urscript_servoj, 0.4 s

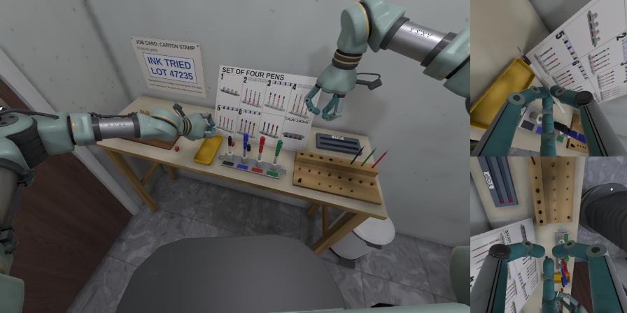R joints 104 43 -94 80 -121 119 51, 564 -293 253, 0 1 -100, -60 80 0, 14, tips 0 -15 133, 13 7 133, -13 8 133. L joints 87 34 -107 96 47 -35 -109, 665 61 133, 65 -47 -59, 50 -31 81, 2, tips 0 11 147, 7 -5 146, -5 -5 146. Torso joints 362. Base. Camera 106 -4 594, 66 -3 -75, -5 -100 0
servoj([1.8132, 0.7424, -1.6390, 1.4026, -2.1113, 2.0735, 0.8854]) # right
rq_move(230) # right
set_thumb([0.000, -0.015, 0.133]) # right
set_index([0.013, 0.007, 0.133]) # right
set_middle([-0.013, 0.008, 0.133]) # right
servoj([1.5243, 0.5862, -1.8617, 1.6695, 0.8267, -0.6086, -1.8971]) # left
rq_move(251) # left
set_thumb([0.000, 0.011, 0.147]) # left
set_index([0.007, -0.005, 0.146]) # left
set_middle([-0.005, -0.005, 0.146]) # left
set_torso([0.362])
set_base([0.000, 0.000, 0.0000])

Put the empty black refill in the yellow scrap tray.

servoj([1.7906, 0.9786, -1.6800, 1.3362, -2.1530, 2.0406, 0.8899]) # right
set_index([0.014, 0.007, 0.133]) # right
servoj([1.6283, 0.4379, -1.9573, 1.3977, 1.6188, -0.7462, -1.6184]) # left
rq_move(255) # left
set_thumb([0.000, 0.001, 0.142]) # left
set_index([-0.002, 0.001, 0.140]) # left
set_middle([0.003, 0.002, 0.140]) # left
set_base([0.000, 0.000, 0.0003])
